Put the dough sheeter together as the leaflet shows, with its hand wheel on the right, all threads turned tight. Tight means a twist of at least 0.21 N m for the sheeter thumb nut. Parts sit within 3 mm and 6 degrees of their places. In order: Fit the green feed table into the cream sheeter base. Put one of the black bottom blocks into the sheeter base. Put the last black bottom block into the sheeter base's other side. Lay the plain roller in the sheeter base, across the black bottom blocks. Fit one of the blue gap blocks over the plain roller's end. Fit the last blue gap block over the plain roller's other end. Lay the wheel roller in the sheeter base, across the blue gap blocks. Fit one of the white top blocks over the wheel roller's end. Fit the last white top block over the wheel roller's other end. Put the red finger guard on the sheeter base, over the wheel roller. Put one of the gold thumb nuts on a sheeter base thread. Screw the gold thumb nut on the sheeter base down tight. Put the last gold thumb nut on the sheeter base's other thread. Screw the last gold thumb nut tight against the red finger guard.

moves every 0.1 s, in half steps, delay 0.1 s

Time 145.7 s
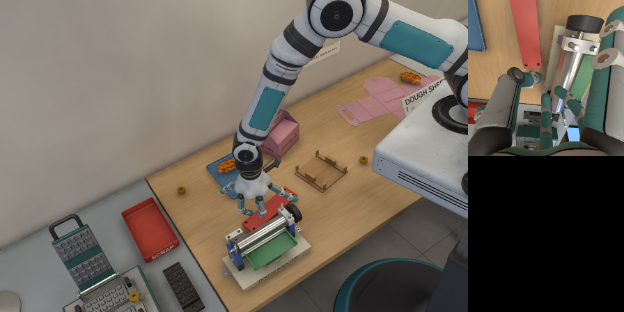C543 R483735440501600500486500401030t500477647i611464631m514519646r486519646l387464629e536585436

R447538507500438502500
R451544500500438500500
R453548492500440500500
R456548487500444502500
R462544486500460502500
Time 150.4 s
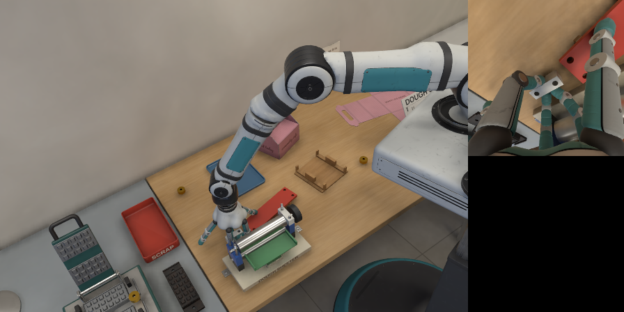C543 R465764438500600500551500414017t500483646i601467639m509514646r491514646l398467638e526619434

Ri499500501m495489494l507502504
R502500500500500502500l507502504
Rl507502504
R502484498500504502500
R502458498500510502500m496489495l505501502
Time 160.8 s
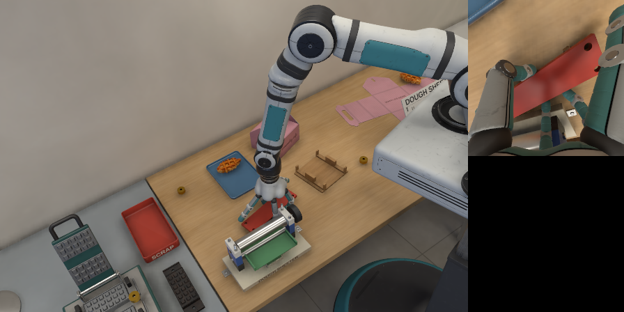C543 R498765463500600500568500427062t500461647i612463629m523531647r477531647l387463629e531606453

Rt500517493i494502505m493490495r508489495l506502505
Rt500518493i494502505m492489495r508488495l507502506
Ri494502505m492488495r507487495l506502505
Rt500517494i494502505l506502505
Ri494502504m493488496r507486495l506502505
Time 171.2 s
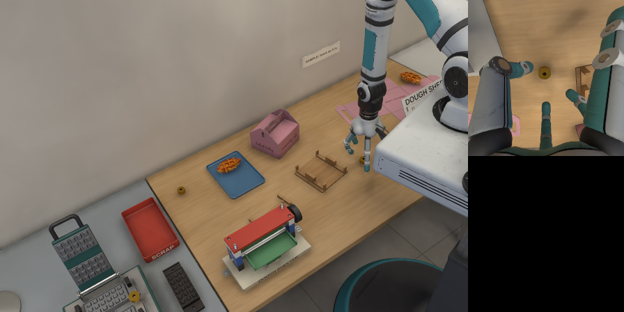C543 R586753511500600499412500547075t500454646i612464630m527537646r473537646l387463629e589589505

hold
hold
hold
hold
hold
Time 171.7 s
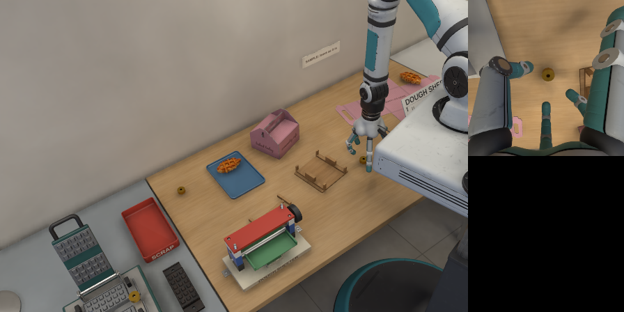C543 R586753511500600499412500547075t500454646i612464630m527537646r473537646l387463629e588589505

R498498498
hold
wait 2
Rt500497501i500499499m501502501r498502501l501501501
Rt500487504i494502505m507511504r492510504l508503507
Rt500475504i484505511m516523504r483523504l517506513
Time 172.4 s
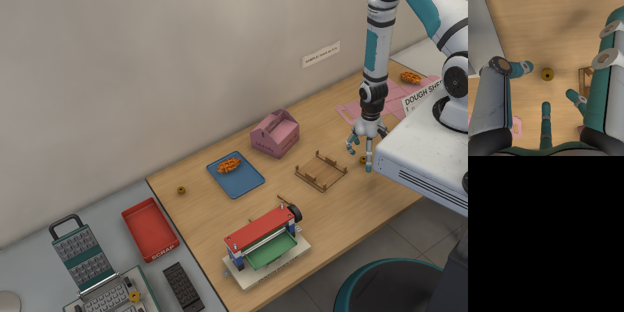C543 R586753511500600499412500547082t500451648i609465633m529539647r471540648l389464631e588589505

Rt500464500i480506512m522531500r479529500l523507515
Rt500470498i483505509m519526497r481526497l521507512
Ri489504505m512516496r488516496
Rt500489497i495502501
hold
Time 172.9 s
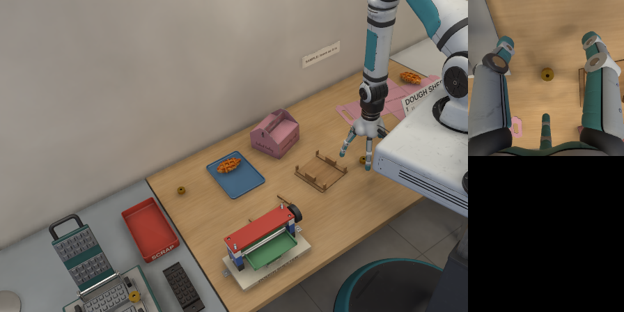C543 R586753511500600499412500547158t500412648i586472647m552572647r448572647l414472646e588589505

Rt500497499l501500500
Rt500501500i498500500m498498501r501499500l502500500
Rt500516506i490503504m494491504r506491504l510503504
Ri490503503l510503503
Rt500516505i490503503m494491503r506491503l510503503
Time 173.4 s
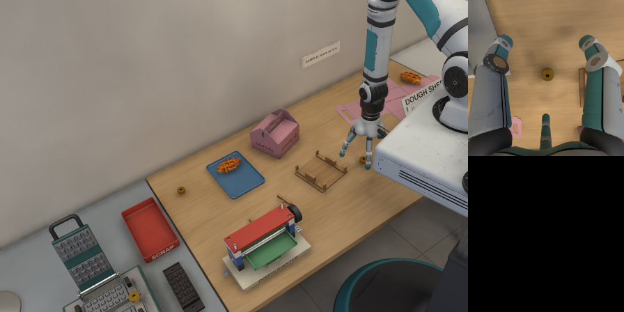C543 R586753511500600499412500547147t500420651i579474649m549567649r451567650l421474649e588589505

Rt500517504i490504503m493491503r507491503l510503503
Rt500517503i490504502m493491502r507491502l510503502
Rt500514502i490504502m493491502r507491502l510504502
Rt500509501i489503502m493491502r507491502l510504502
Rt500506500i489503501m494491501r507491501l510504501
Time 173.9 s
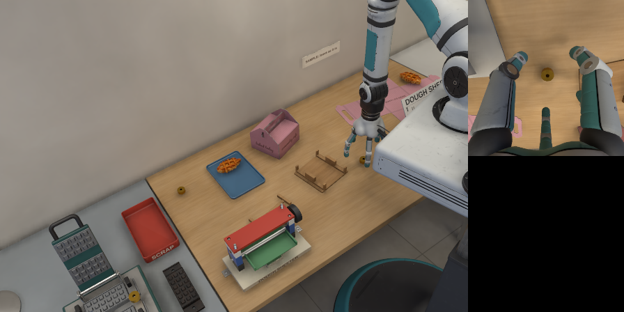C543 R586753511500600499412500547112t500442655i565479652m539554653r460554653l435479652e588589505

Rt500505500i489503501m494491501r507491501l511503501
Rt500503499i489503500m494491500r507491500l511503500
Rt500504499i490503500m493491500r506491500l511503500
Rt500505499i490503500m493491500r506491500l510503500
R498514500t500507498i490504499m494492499r505492499l510503499
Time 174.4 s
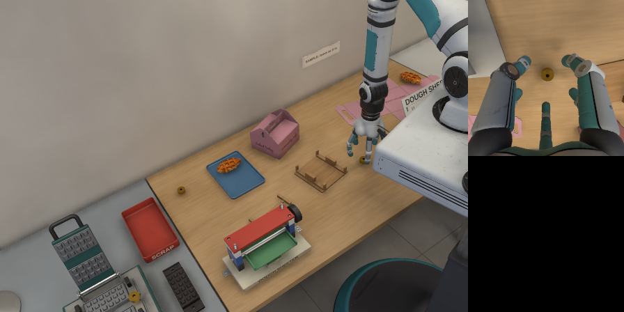C543 R586753511500600499412500547086t500448654i549484653m530541653r470541653l450484653e588589505

R494542501502500500500t500507498i490503499m496494499r504494499l510503499
R494558501t500507498m497496499r503496499l508503499
R498556500t500507498i494502499m497496499r503497499l506502499
R500538498t500507498i496501499m498497499r502497499l505502499
R502516498t500506497i497501499m498497499r502497499l503501499
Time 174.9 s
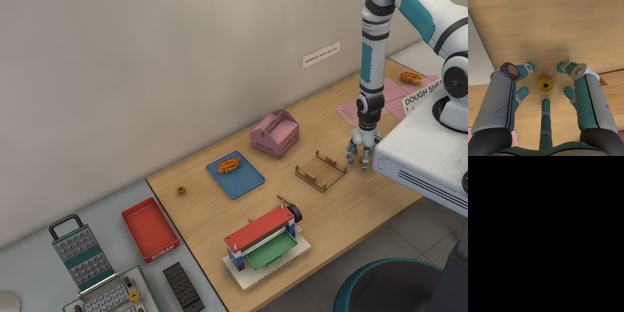C543 R585765511500600500412500547067t500460651i538487651m525534652r475534652l461487651e585601509

Rt500506497i498501499m498498499r502498499l503501499
Rt500505497i498501499r502498499l502501499
Rt500504498i498501499m499499499l502501499
Rt500509498i486505496m490486495r510485495l514505496
Rt500511499i483506497m488484496r512483496l517505497
Rt500513499i482506497m488483496r512483496l518506497
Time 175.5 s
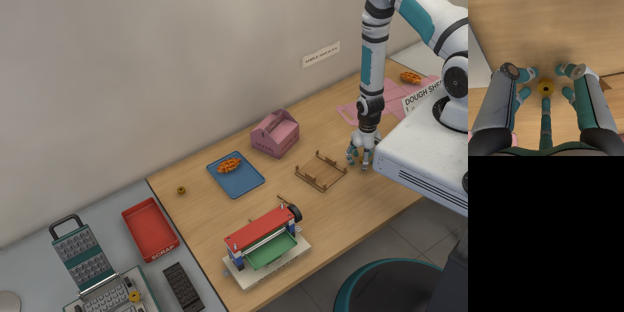C543 R585766511500600500412500547047t500470647i531490649m519526649r481526649l470490649e586601509

Rt500512500m494491498r506493498l511503498
Rt500505500m496495499r504495499l507502499
Rt500502498i494501497m497495497r503496498l505501497
Rt500505496i489503494m493490494r506491495l511503494
Rt500510494i483505490m490485490r509487491l516505490
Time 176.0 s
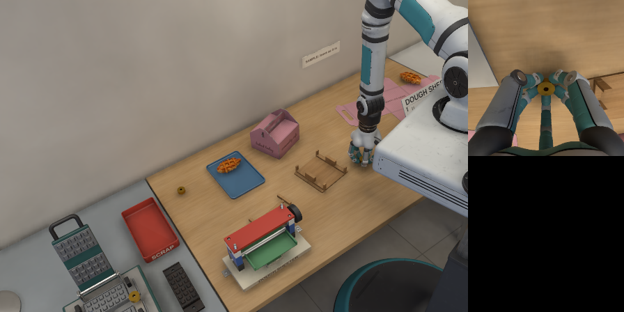C543 R585766511500600500412500547025t500478647i520494648m512517647r489516647l480494648e586601509

Rt500511494l516506491
hold
Rt500510495
hold
Rm492486492
R496484497
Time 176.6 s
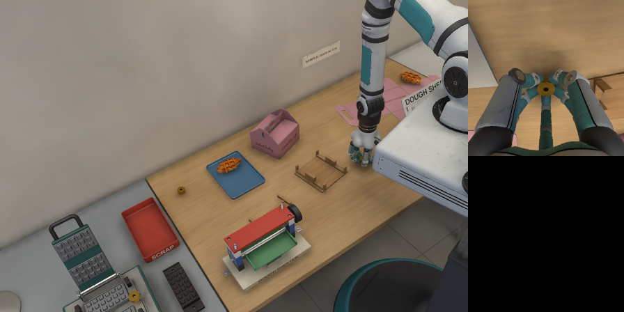C543 R585766511500600500412500547023t500479646i519494647m511516647r490515646l481494647e586601509

R491460492500496500500
R479440481500484500500
R462432465500466500500
R451436459500450500500
R451446459500442500500
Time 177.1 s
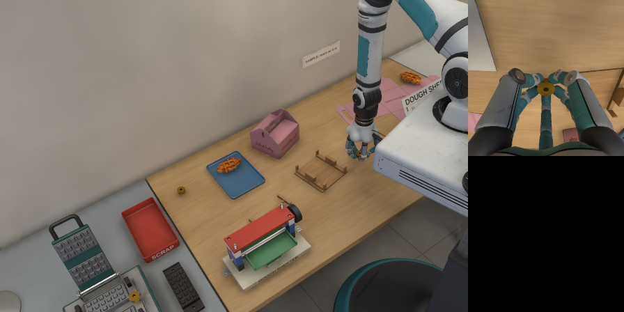C543 R577752505500600500403500525023t500479646i519494647m511516647r490515646l481494647e579587500

R455454462500438500500
R456458464500436500500
R456460464498436500500
R455462462498436500500
R455464462500436500500
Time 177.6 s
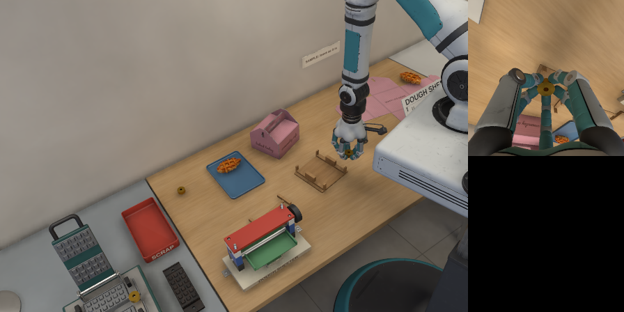C543 R564740495500600500406500467023t500479646i519494647m511516647r490515646l481494647e570576487

R457466460500438500500r507488493
R458466458500438502500
R456466458498436502500
R456466458498436502500
R455468460498438502500m493485491
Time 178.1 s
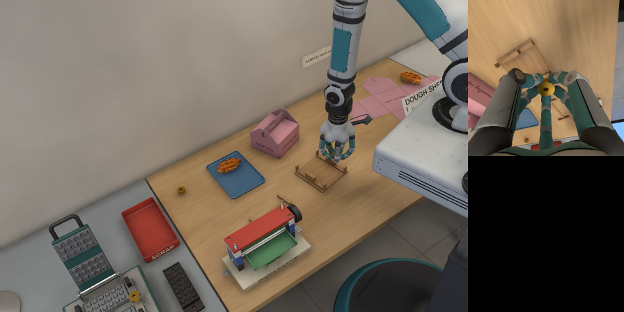C543 R552731484500600500441500420023t500479646i519494647m511516647r490515646l481494647e565568473

R453468460500438500500
R453470460500436500500
R454472458500436502500
R454476456498436502500
R453478453498436500500
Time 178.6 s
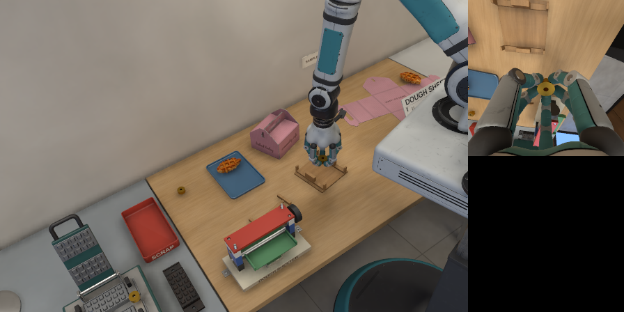C543 R538724473500600500496500400023t500479646i519494647m512516647r490515646l481494647e562563460

R453482453500438500500
R455482454500438502500
R455484454498436502500
R455484452498436500500i483506490r506488493l514505492
R453486451500438500500
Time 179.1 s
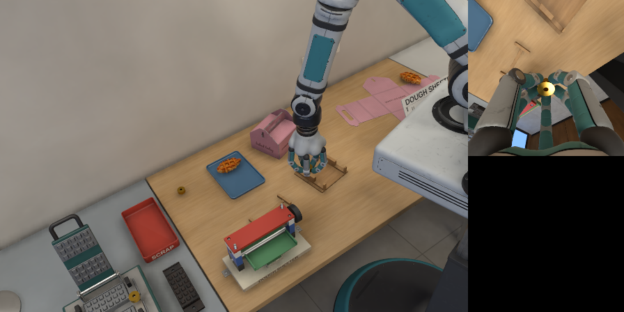C543 R525720460501600500553499415023t500479646i519494647m512516647r490515646l481494647e558561449

R451488451500438502500
R453492451500436502500
R450498449498440502500
R443504441498446500500
R450516448500460500500
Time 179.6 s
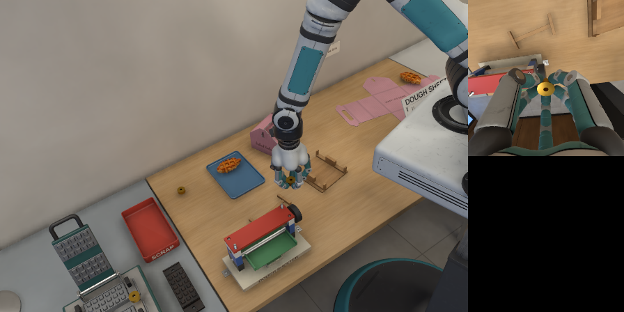C543 R511719446501600500590499457023t500479646i519494647m511516646r489514646l481494647e553564439

R467528464500478502500
R485528483500492502500
R497514495
hold
hold
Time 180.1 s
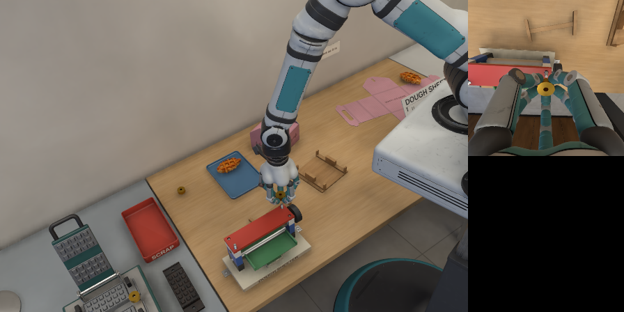C543 R505724441501600500594499466023t500479646i519494647m511516646r489514646l481494647e548569436

hold
hold
hold
R504496501
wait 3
R504500499
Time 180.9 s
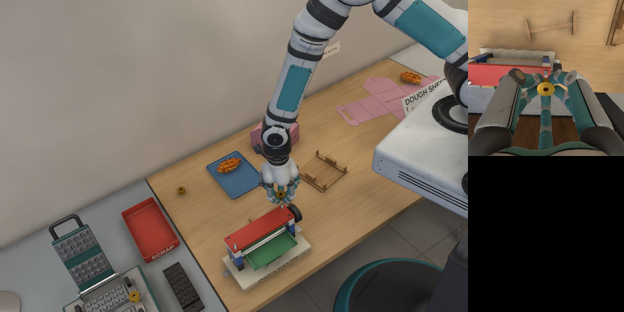C543 R506724441500600500594500466023t500479646i519494647m511516646r489514646l481494647e548569437

R504506499
R504508501
R502508500
R502508500
R502508500500502502500
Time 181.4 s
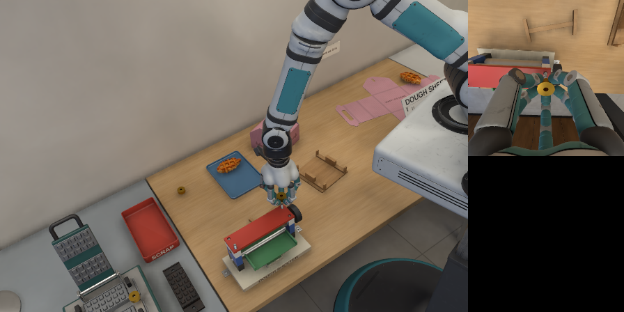C543 R506726441501600500594499466023t500479646i519494647m511516646r489514646l481494647e547570437

R502508500
R504508501
R502508500
R502508500
R502508498
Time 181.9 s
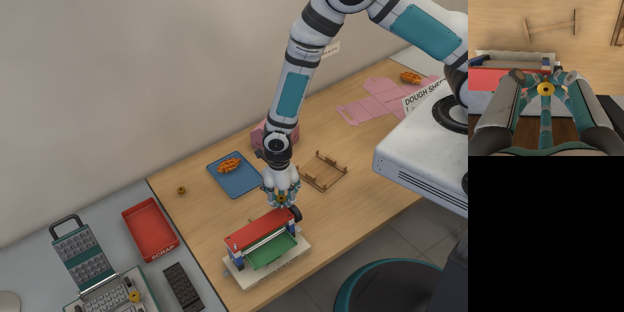C543 R506729441500600500594500465023t500479646i519494647m511516646r489514646l481494647e545572437

R502508498
R502508500
R504508501
R504508501
R504508501
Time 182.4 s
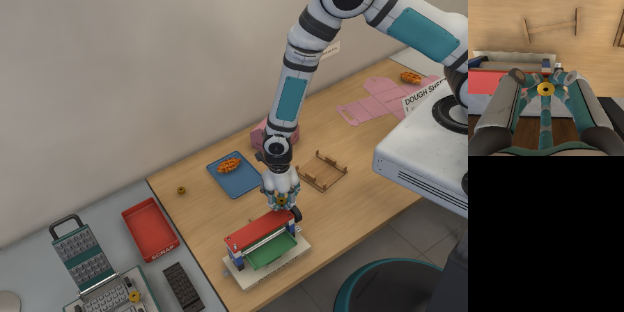C543 R506732441500600500594500465023t500479646i519494647m511516646r489514646l481494647e543574437

R502508498
R502508498l514506493
R502506500
R502498500
hold
hold
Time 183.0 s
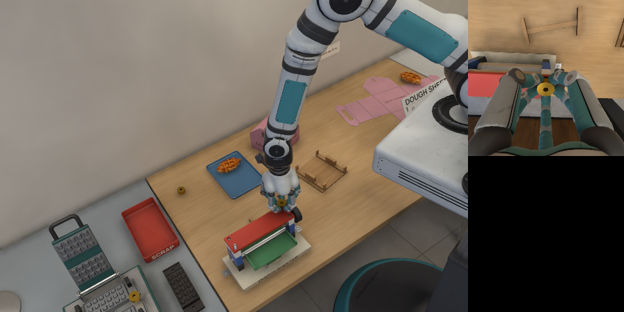C543 R506734441500600500594500465023t500479646i519494647m511516646r489514646l481494647e542576437

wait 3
R504498501500504500500t501511494r506489494l514506492
R504498501500512500500t501512493i481507488m492483490r508487492l516507490
R502500500500526500500t501513493l517507490
R502500500500542500500t501513493i480507488r508486491
R502500500500570500500
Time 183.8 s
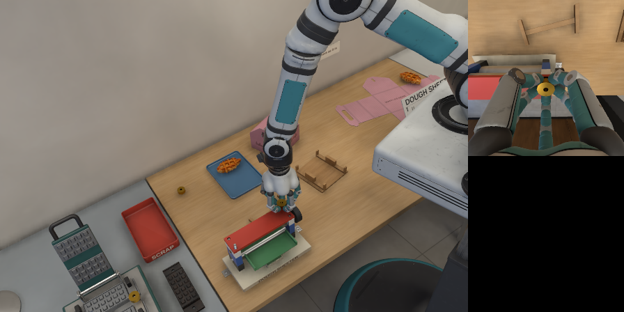C543 R506734441500600500588500453023t500479646i519494647m511516646r490515646l481494647e542576437

R502502500500594500500
R502502500500604500500
R502502500500606500500
R502502500500608500500
R502502500500608500500
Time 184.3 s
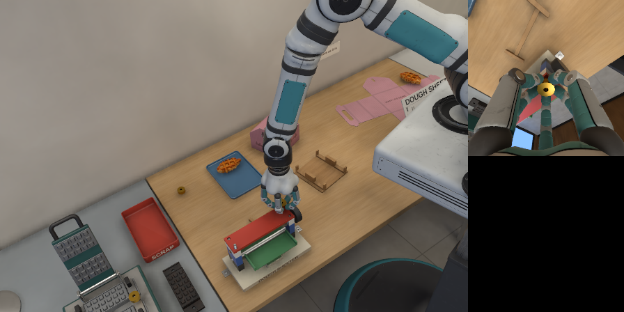C543 R505734441500600500520500402022t500480646i519494647m511516646r490515646l481494647e542576437

R502502500500608500500
R502502500500606500500
R504502501500606500500
R504502501500608500500
R504502501500608500500
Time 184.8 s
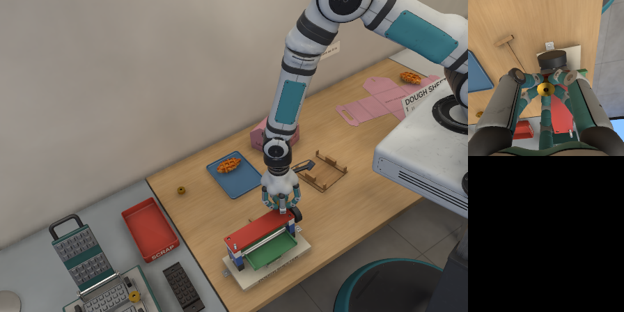C543 R505734441500600500429500430022t500480646i519494647m511516646r490515646l481494647e542576437

R504502501500606500500
R504502501500606500500
R504502501498608500500
R504502501498608500500
R504502501500608500500
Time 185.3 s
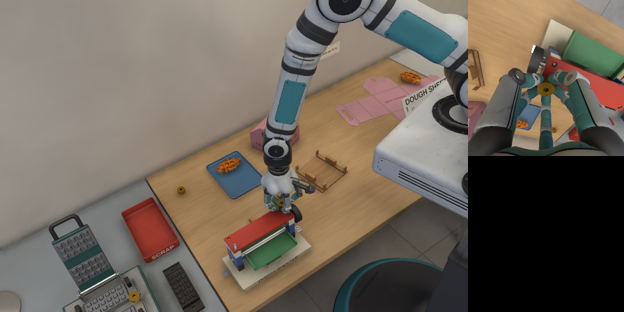C543 R505734441500600499402500521022t500479646i519494647m511516646r490515646l481494647e542576438

R504502501500608500500t501512494r507486492l517505491
R504502501500606500500
R504502501500606500500
R504502499500608500500
R504502499500608500500
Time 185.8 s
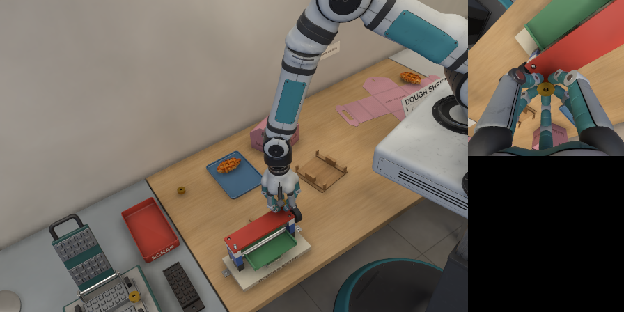C543 R506734442500600500464500593022t500479646i519494647m511516646r490514646l482494647e542576438

R504502499500606500500
R504502499500606500500
R504502499500608500500
R504502499500608500500
R502502498500608500500
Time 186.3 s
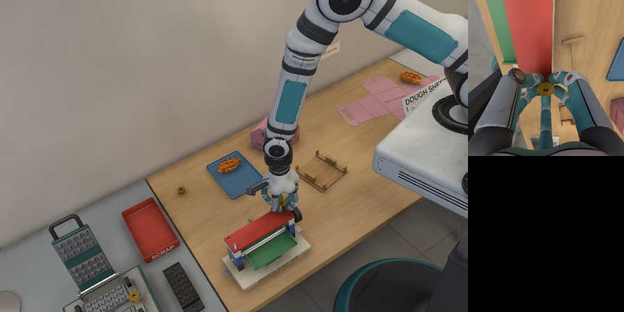C543 R506734441500600500559500581022t500479646i519494647m511516646r490514646l482494647e542576437

R502502498500608500500
R502502498500606500500
R502502500500586500500
R502502500500546500500
hold
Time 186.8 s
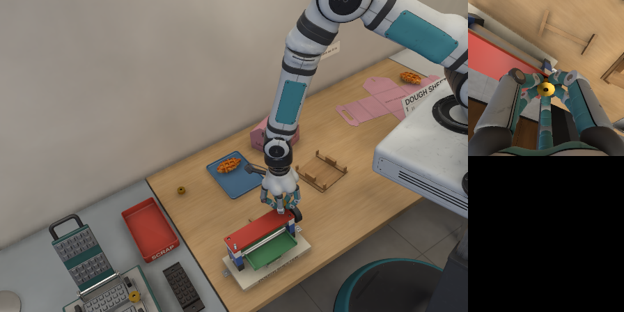C543 R506734441500600500600500507022t500479646i519494647m511516646r489514646l481494647e542576437

hold
R502498500
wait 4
Rt501513493i481508488r507486492
hold
hold
hold
Rt500506497i490504495m496491495r504493496l509503496
R502500500500498500500t500499500i499500500m500499500r500499500l501500500
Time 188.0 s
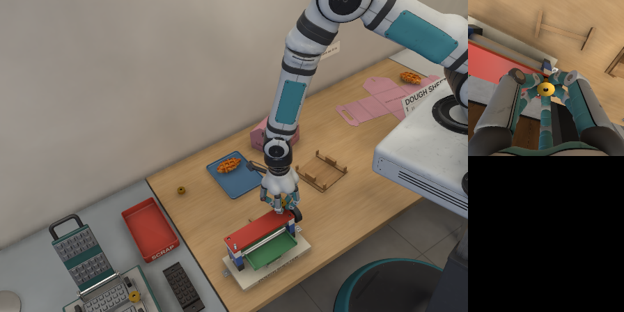C543 R506734441500600500600500505023t500479646i519494647m511516646r489515646l481494647e542576437

R502500500500496500500i501500500m500501500r500501500l499500500
R502500500500492500500t500499500
R502498500500476500500i501500499m501500499r499501499l499500499
R502498500500458500500t500499500m501500500
R502498500500430502500t500496500i504498500m503502500r498503500l496499500
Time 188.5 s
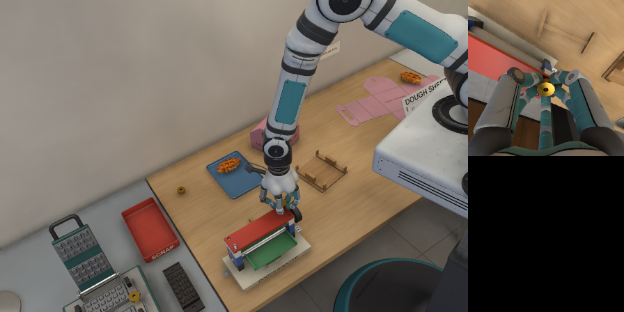C543 R506734441501600500597500523027t500478646i521494647m512518647r487517646l479493647e542576437

R502496500500406502500t500497500m503503500r498503500l496499500
R504496501500394500500m502502500r498503500l497499500
R504498501500392500500t500501500r499501500
R502498500500392500500t500500501m501501500r499502500l499500500
R502498500500392500500t500499500r499502500
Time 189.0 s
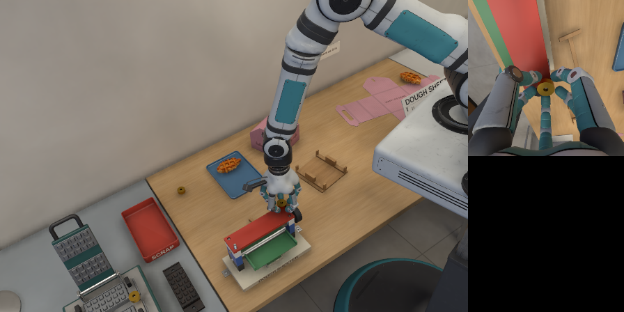C543 R506734441500600500538500592033t500475646i525492647m515520647r485520646l476492647e542576437

R502498500500392500500
R504498501500392500500t500499500
R504498499500392500500
R502498498498394500500
R502498500498394500500
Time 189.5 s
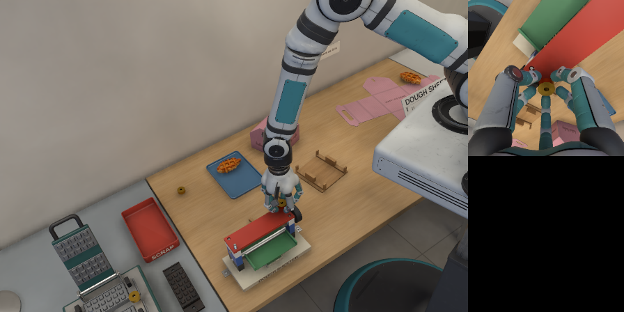C543 R506734441500600500443500582036t500474647i525492647m515521647r484521646l475492647e542576437

R502498500500392502500
R504498501500392502500
R502498500500392500500
R502498500500392500500
R502498498500392500500
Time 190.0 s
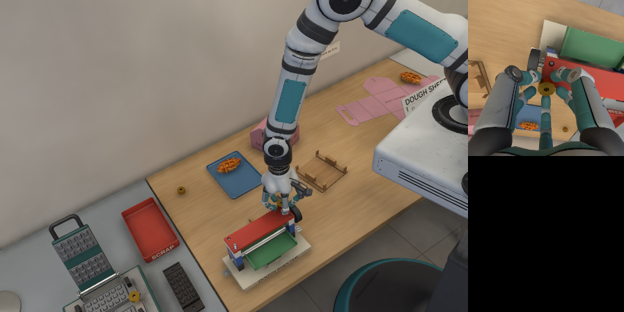C543 R506734441500600500400500496036t500474647i525492647m515521647r484521646l475492647e542576438

R504498501500392500500
R502498500500392500500
R502498500500392502500
R502498498500392502500
R504498501500392500500
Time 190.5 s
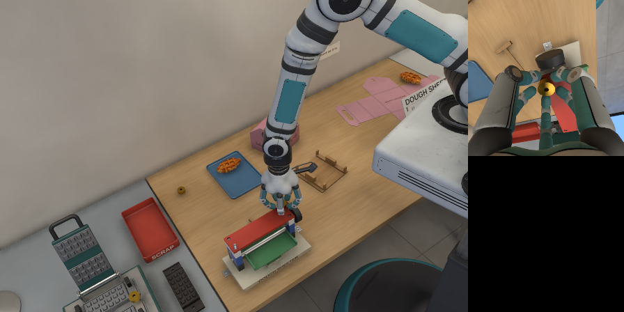C543 R506734441500600500450500414036t500474647i525492647m515521647r484521646l475492647e542576438

R504498501500392500500
R502498500500394500500
R502498498500394502500
R502498498500392502500
R504498501500392500500
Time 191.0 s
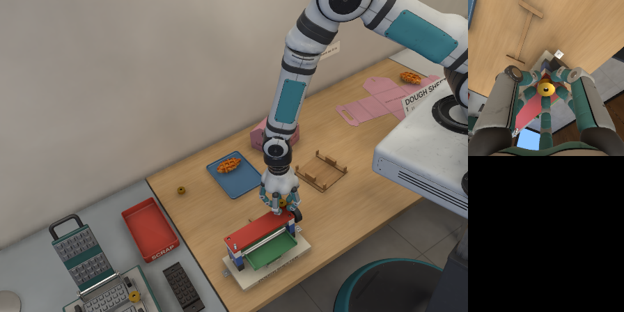C543 R506734441500600499545500411036t500474647i525492647m515521647r484521646l475492647e542576437

R502498500500392500500
R502498500500392502500
R502498500500412502500
R504498501500454500500
hold
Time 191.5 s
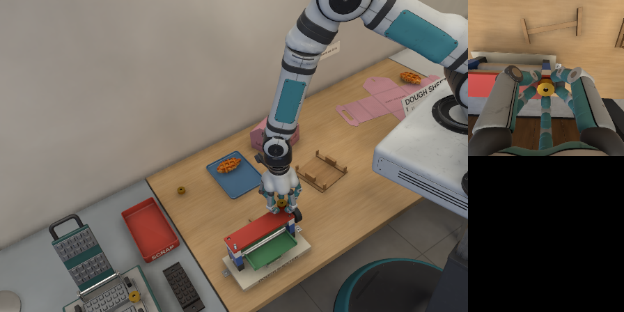C543 R506734441500600500596500471036t500474647i525492647m515521647r484521646l475492647e542576438

hold
Rt500501500i498500500m499499500r501499500l502501500
R502498498500502500500t500505500i494501500m497496500r503497500l505502500
R502500498500506500500t500508500i491502500m495493500r505494500l508503500
R502500500500510500500t500510500i494502500m497496500r506492500l506502500
R502500500500520502500t500505500i499501499m497495499r503496500l506502499
